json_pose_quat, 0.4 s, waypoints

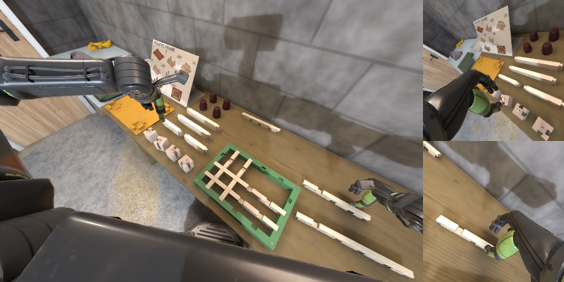R 331 -457 85, 0 0 -100, 90 -44 0, 38, tips 15 20 124, 24 73 125, 6 73 125, -10 40 67, -21 39 59. L 439 262 255, 0 0 -100, -87 -50 0, 28, tips 15 -25 125, 23 -68 126, 7 -68 126, -10 -40 66, -22 -39 60. Base. Camera 93 13 602, 60 11 -80, 19 -98 0
{"right": {"position": [0.331, -0.457, 0.085], "rotation": [0.001, -0.849, -0.529, -0.003], "gripper": 0.038, "thumb": [0.015, 0.020, 0.124], "index": [0.024, 0.073, 0.125], "middle": [0.006, 0.073, 0.125], "ring": [-0.010, 0.040, 0.067], "little": [-0.021, 0.039, 0.059]}, "left": {"position": [0.439, 0.262, 0.255], "rotation": [0.002, -0.865, 0.501, -0.001], "gripper": 0.028, "thumb": [0.015, -0.025, 0.125], "index": [0.023, -0.068, 0.126], "middle": [0.007, -0.068, 0.126], "ring": [-0.010, -0.040, 0.066], "little": [-0.022, -0.039, 0.060]}, "base": [0.000, 0.000, 0.000]}

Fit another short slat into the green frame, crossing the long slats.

{"right": {"position": [0.325, -0.467, 0.072], "rotation": [0.000, -0.849, -0.529, -0.003], "index": [0.023, 0.073, 0.125], "ring": [-0.011, 0.040, 0.066]}, "left": {"position": [0.440, 0.262, 0.255], "rotation": [0.001, -0.865, 0.501, -0.001], "thumb": [0.016, -0.025, 0.125], "middle": [0.007, -0.068, 0.125], "little": [-0.021, -0.039, 0.060]}}
